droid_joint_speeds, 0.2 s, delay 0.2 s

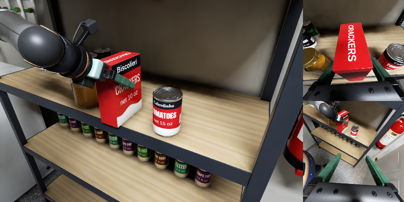R joints 77 46 -34 130 -85 83 10, 366 -68 268, 37 69 -62, 92 -37 13, 80. L joints 104 75 -106 135 -142 100 103, 434 406 114, 57 58 -58, 71 -70 1, 80. Torso joints 324. Camera 395 -87 319, 23 85 -48, 96 -27 0

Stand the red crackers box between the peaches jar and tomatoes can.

[0.00, 0.00, 0.00, 0.00, 0.00, 0.00, 0.00, 0.00, 0.36, -0.13, 0.52, 0.11, 1.25, 0.40, 0.02, 0.00, 0.000]
